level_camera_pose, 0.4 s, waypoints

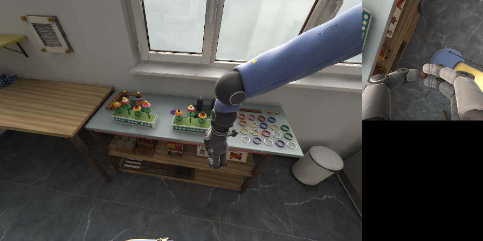R 132 585 348, -1 100 1, 27 1 -96, 5, tips 0 -16 159, 15 10 160, -15 13 160. Base. Head 10 45. Camera 1551, 0 71 70, 100 0 0
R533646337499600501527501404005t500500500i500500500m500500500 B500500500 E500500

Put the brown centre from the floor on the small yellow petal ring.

R533622337499600501527501404000t500503498i500497498m500497499
